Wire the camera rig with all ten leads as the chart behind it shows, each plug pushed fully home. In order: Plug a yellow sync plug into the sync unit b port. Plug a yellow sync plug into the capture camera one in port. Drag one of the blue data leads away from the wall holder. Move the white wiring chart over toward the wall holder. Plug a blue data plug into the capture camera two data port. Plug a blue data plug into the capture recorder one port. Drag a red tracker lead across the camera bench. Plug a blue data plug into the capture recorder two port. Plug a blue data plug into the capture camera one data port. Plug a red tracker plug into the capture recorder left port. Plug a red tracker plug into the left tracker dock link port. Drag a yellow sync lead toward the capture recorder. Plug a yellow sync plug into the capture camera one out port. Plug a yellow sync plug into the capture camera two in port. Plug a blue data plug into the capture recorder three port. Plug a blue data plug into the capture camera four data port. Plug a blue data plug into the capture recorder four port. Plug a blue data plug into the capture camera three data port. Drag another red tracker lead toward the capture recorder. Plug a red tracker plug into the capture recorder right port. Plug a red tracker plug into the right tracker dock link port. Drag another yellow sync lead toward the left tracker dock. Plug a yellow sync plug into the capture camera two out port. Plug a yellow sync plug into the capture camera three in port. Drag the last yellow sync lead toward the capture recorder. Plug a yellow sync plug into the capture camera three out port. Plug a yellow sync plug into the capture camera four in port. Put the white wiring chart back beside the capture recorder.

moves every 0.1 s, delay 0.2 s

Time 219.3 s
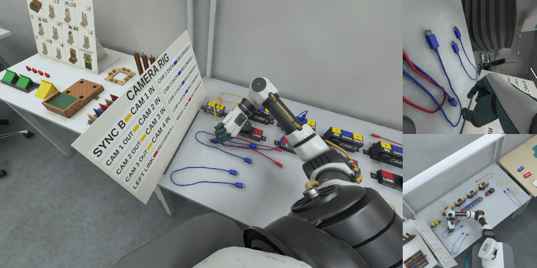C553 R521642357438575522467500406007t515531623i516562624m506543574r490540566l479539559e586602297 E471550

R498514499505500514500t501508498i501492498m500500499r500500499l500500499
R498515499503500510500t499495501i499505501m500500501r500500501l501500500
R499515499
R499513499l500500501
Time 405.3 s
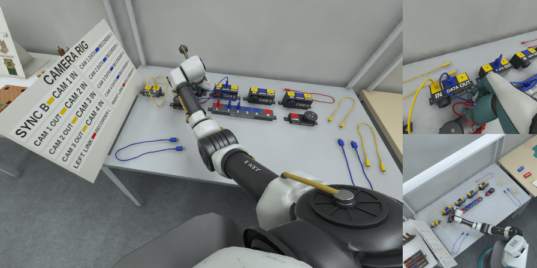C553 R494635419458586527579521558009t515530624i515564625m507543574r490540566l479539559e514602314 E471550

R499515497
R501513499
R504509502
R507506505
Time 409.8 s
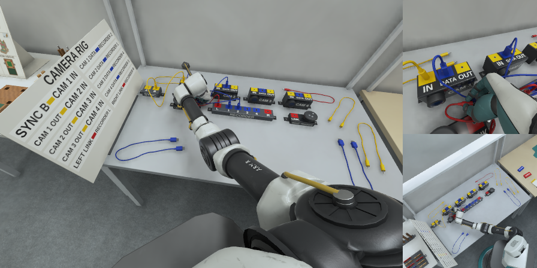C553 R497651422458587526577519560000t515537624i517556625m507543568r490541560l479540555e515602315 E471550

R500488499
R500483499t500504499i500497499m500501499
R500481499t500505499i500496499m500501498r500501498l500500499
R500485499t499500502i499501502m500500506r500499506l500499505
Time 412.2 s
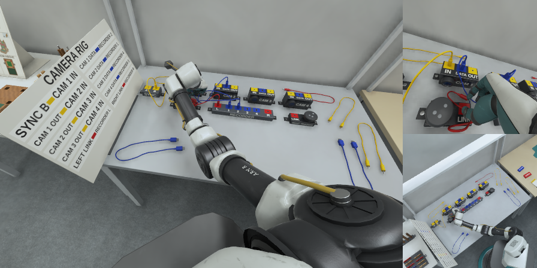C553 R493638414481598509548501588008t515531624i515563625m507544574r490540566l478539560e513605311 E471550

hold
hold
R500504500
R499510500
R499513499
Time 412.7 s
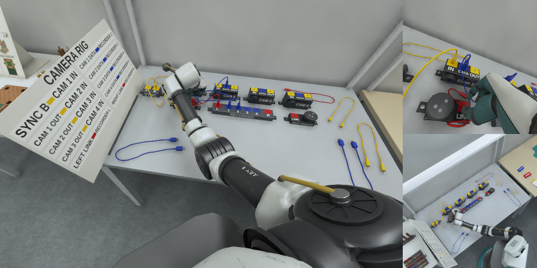C553 R493638413484598507544500590008t515531624i515563625m507544574r490540566l478539560e512605310 E471550

R499512498
R500509498
R500507499
R500503499
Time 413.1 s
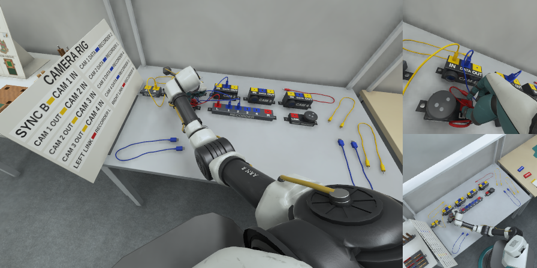C553 R493644413484598507545500590008t515531624i515563625m507544574r490540566l478539560e513606310 E471550

R500502499
hold
hold
Rt500505500i500496500
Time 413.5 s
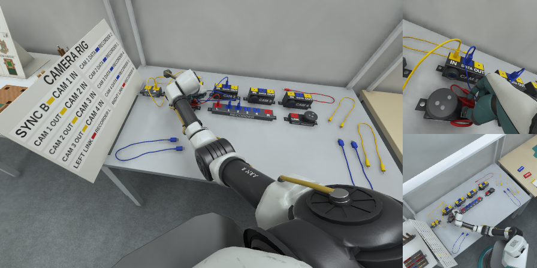C553 R493646413484598508545500590008t515531624i515563625m507544574r490540566l478539560e513606310 E471550

hold
Rt500506500i500496500
Rt500505500i500496500
Rt500505500i500496500
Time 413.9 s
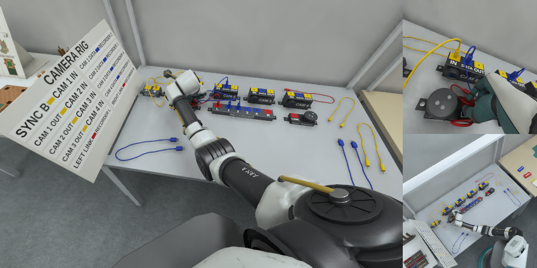C553 R493646413484598507545500590002t515534625i516559625m507544574r490540566l478539560e513606310 E471550

Rt500506499i501495500
Rt500506499i501495500
Rt500506500i501495500
Rt500506500i501494499
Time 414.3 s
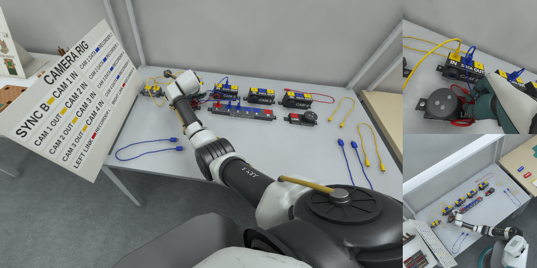C553 R493646413484598507545500589000t515539625i516555626m507544574r490540566l478539560e513606310 E471550

Rt500508499i501493498
Rt500506498i500495498
Rt500510497i501490497m500500498r500500498l501500498
Rt501511496i502488496m500500497r500500497
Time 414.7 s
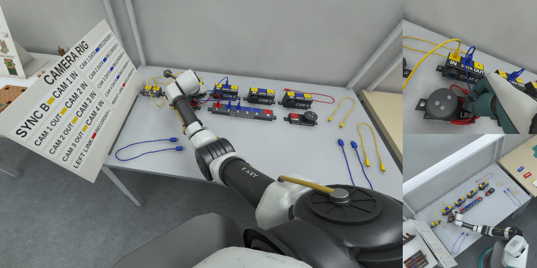C553 R493646413484598507545500589000t515540626i516555627m507544574r490540566l478539560e513606310 E471550

Rm500500497l501500497
Rm500500497r500500497
Rm500500497r500500497l501500498
Rm500500497r500500497l500500498
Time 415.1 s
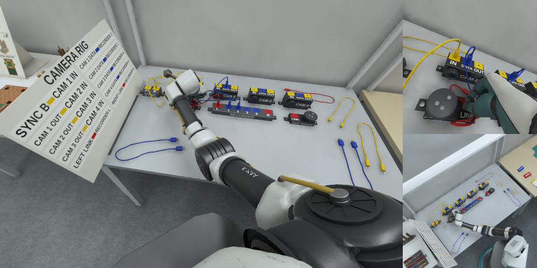C553 R493646413484598507545500589000t515540626i516554626m507544570r490540563l479539557e513606310 E471550

Rm500500497r500500497l500500498
Rm500500497l500500498
Rm500500497r500501498l500501498
Rm500501498
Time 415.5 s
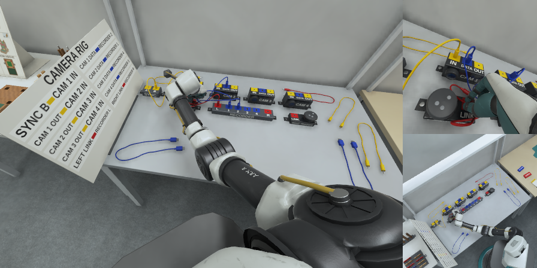C553 R493646413484598507545500589000t515540626i516554626m507544566r490540560l479539554e513606310 E471550

R499497499
R499495499r500501499l500501499
R499490499
R499486498t500510497i501490497r500502499
R499482498t500508497i501492497m500499501r500501501l501500501
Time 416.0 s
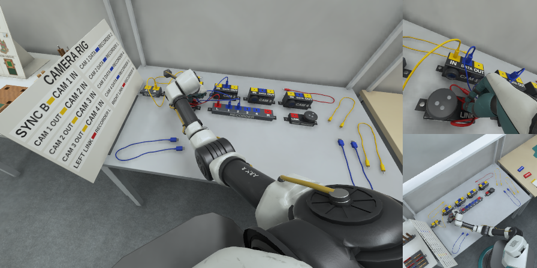C553 R493645413484599507545501589000t515540626i517554626m507545564r490541558l478541552e512606310 E471550

R500482498m500499502
R500486499m500499503r500499502l501499502
Rt500511497i501493498
hold
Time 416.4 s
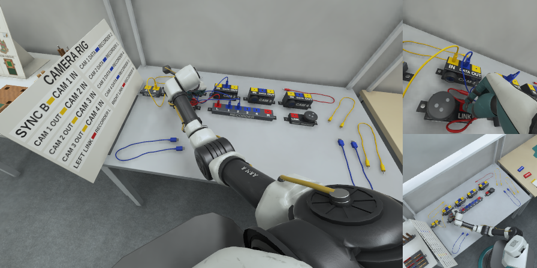C553 R493639413484598508545500589000t515537626i517552626m507544566r490542559l479541553e512605310 E471550

hold
Rr500500501
R499493500
R497484501
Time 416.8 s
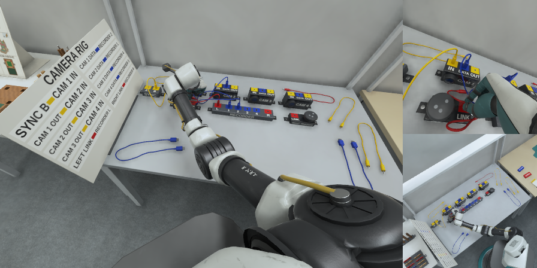C553 R493639413484598507545500589000t515538626i516553626m507544568r490541560l479540554e512605310 E471550

R495473503
R494465504
R494459504
R495456503
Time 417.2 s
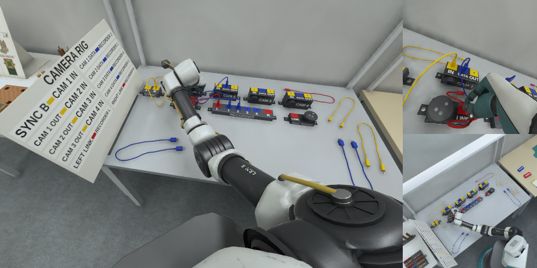C553 R492633414484598508545500589000t515538626i516553626m507544568r490541561l479540554e511602313 E471550

R497453502
R499452500
R501454495
R502459490
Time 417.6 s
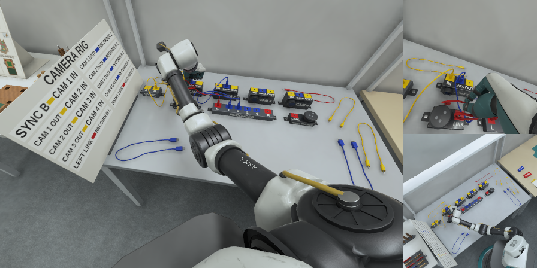C553 R490616416484598508545500590000t515538626i516553626m507544568r490541561l479540554e508595317 E471550

R503465483
R504473475
R505483467
R505491462
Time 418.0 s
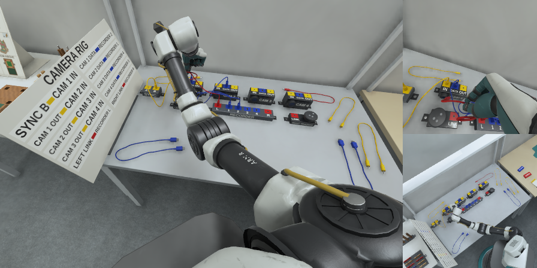C553 R491602412484598508545500589000t515538626i516553626m507544568r490541561l479540554e507594317 E471550

R504497467t500511497
R502499480t501512497i502491497r499500499
Rt501513496i502490496m500501499r499501498l500500499
Rt500510497i501492497
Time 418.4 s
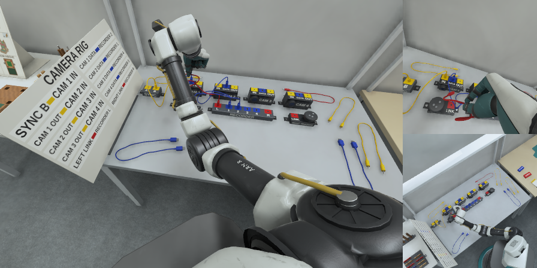C553 R493599400484598508545500589000t515539626i516553626m507544568r490541561l479540554e507601312 E471550

Ri501491497r500501500
Rm500500501r500500501l500500501
hold
hold
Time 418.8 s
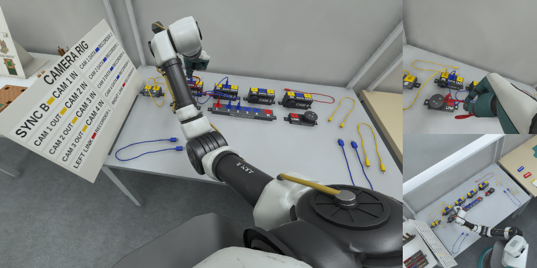C553 R493599399484598507545500590000t515540625i516555626m507545567r490542559l479540554e507601312 E471550

hold
hold
hold
hold
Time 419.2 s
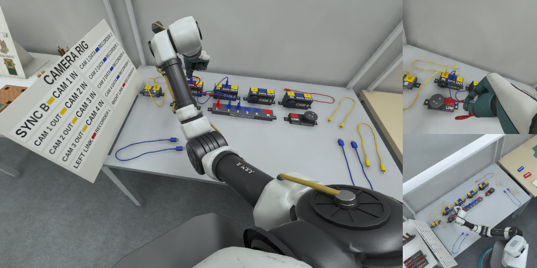C553 R493599399484598507545500590000t515540625i516555626m507544568r490542560l478540555e507601312 E471550

hold
hold
hold
hold
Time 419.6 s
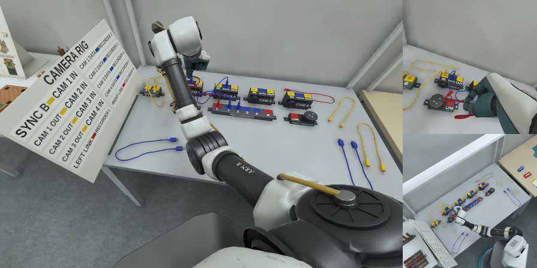C553 R493599399484598507545500590000t515540625i516555626m507544568r490542560l478540555e507601312 E471550

hold
hold
hold
hold
